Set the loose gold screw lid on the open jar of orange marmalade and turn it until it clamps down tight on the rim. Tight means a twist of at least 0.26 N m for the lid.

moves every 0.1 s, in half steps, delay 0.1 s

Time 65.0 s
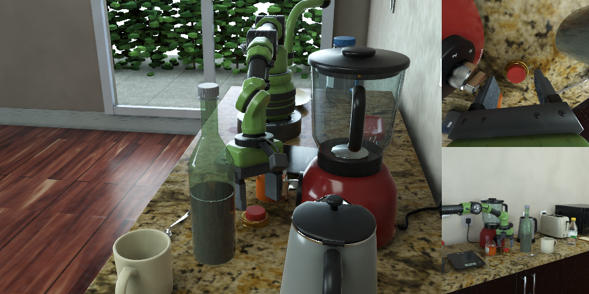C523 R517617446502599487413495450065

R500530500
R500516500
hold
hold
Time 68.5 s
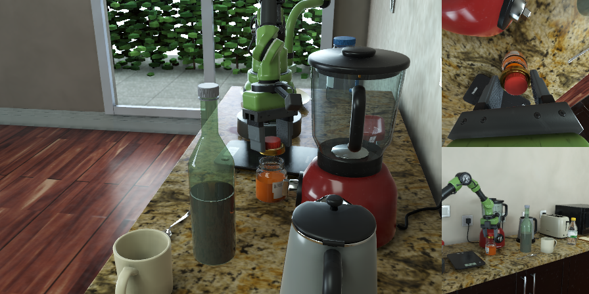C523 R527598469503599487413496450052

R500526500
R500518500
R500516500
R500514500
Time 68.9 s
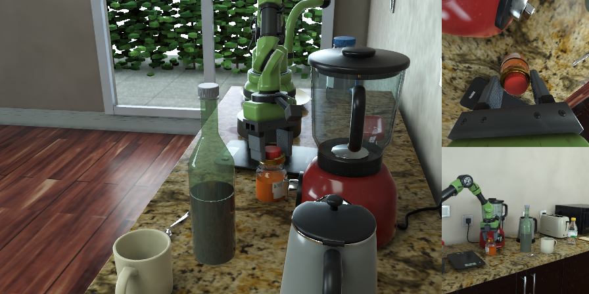C523 R527602469503599487413496450052

R500512500
R500512500
R500510500
hold
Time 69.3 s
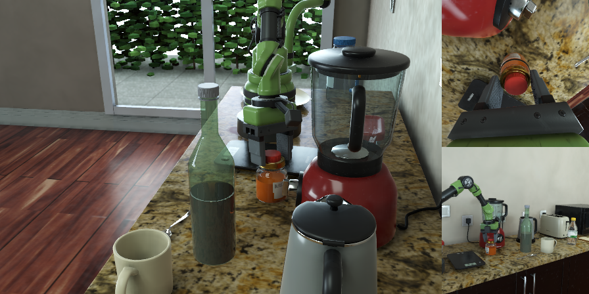C523 R526603468503599486413496450052

hold
R500510500500516500500
R500514500500536500500
R501514502500570500500
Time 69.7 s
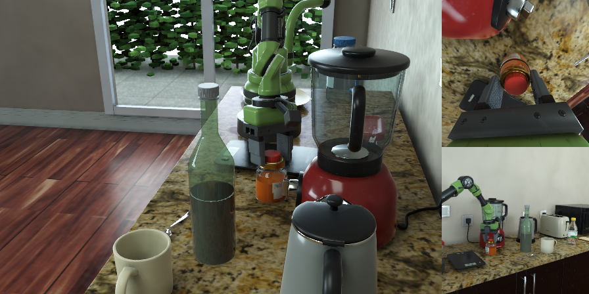C523 R526603468501599486409495458052

R501514502500598500500
R501514502501616497500
R499514503501622497500
R499514503499622498500
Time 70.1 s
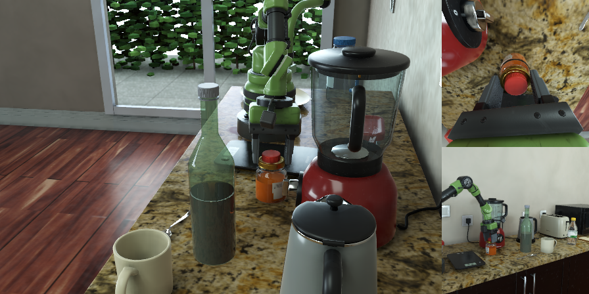C523 R526603468493599488402495521052

R501514502499620498500
R501514502499600498500
R501514502499578498500
R501514502499552498500
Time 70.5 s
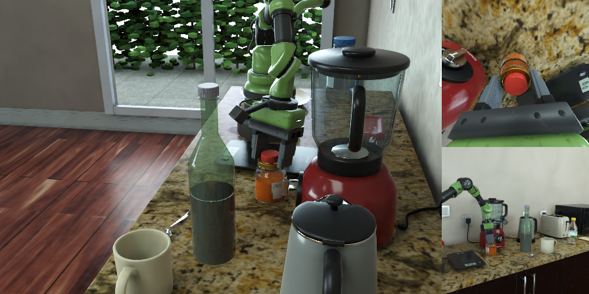C523 R526603468487599495434495575052

R501514502499534498500
R501514502499518498500
hold
hold
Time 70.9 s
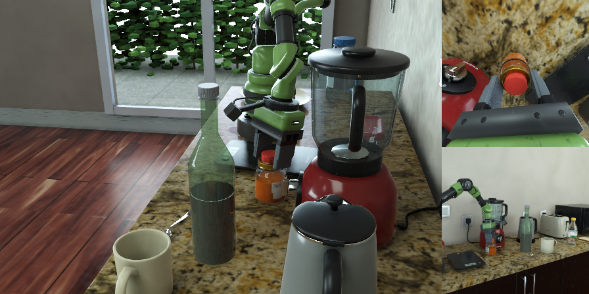C523 R526603468486599497447495584052

hold
R500508500
R500502500500502500510
R500500500500502500509
R500500500499500498500
hold
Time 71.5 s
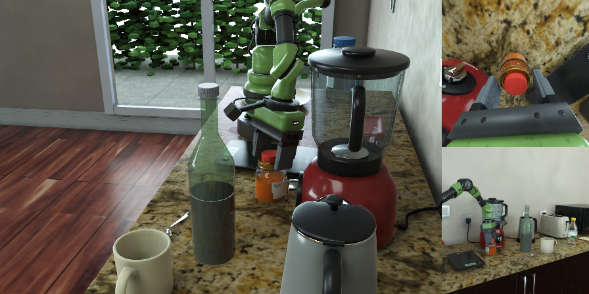C523 R526604469486599497447495585061

hold
R500490500
R500482500
R500482500
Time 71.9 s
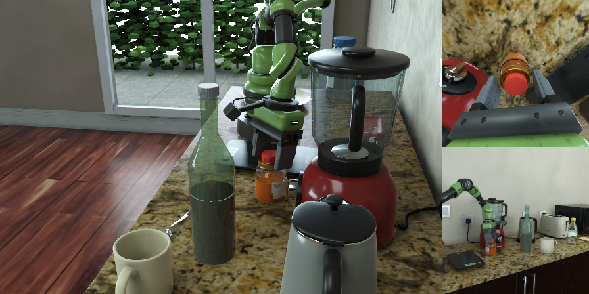C523 R526603469487599496447496585061

R500490500500500500472
R500496500
hold
hold
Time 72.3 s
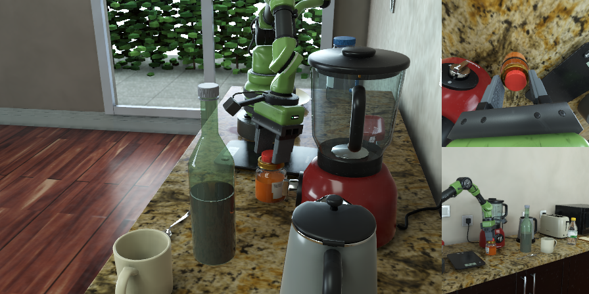C523 R526601469487599496447496585036

hold
R499492498500494500496
R497482495500482500500
R492468484500456500500
R486464471500432500500
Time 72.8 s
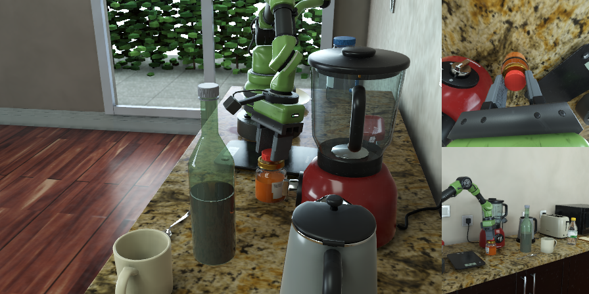C523 R526599468487599496441496581036

R481468456501414502500
R477478447501406502500
R476494441500404500500
R475506439498404501500
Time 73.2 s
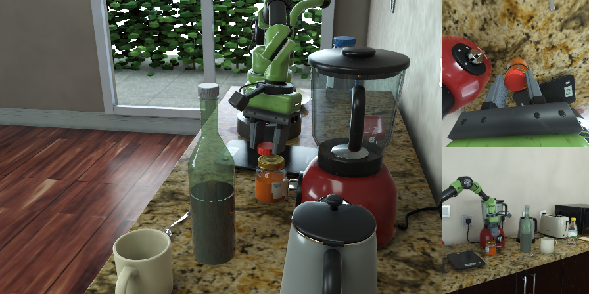C523 R523594460491599490409495541036

R476522441498404501500
R478532446498404501500
R484542457500410500500
R489544468500420500500
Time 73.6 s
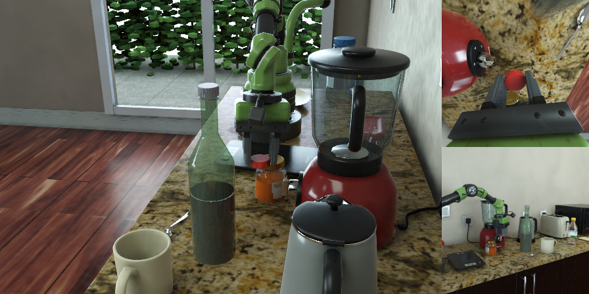C523 R519598450498599487402496483036

R492536479498446501500
R496526487498472501500
R498514492
hold
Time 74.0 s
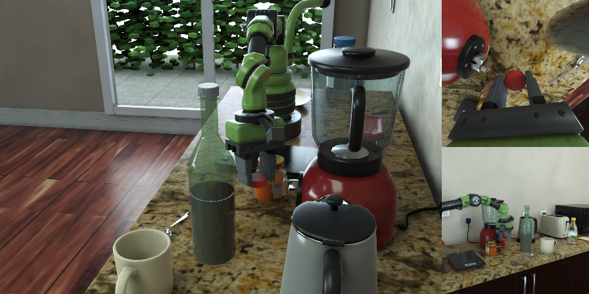C523 R517604446502599486411496454036

R500502500
hold
hold
hold
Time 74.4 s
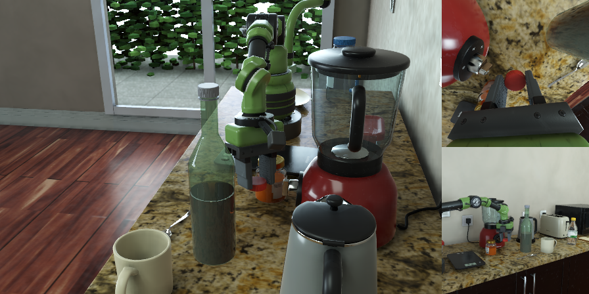C523 R517604446502599486411495454036

R500514500
R500530500
R500550500
R500560500
